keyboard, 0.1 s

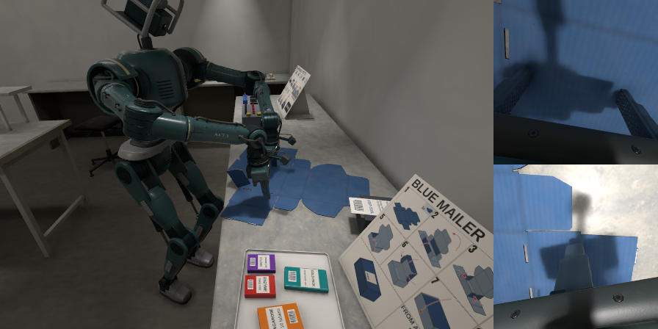R 48 498 711, 18 98 -1, -13 1 -99, 0. L 78 536 940, 1 100 -1, -37 0 -93, 110. Base. Camera 551, -2 47 88, 100 4 0

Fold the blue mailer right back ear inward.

R> d8 s8 e4
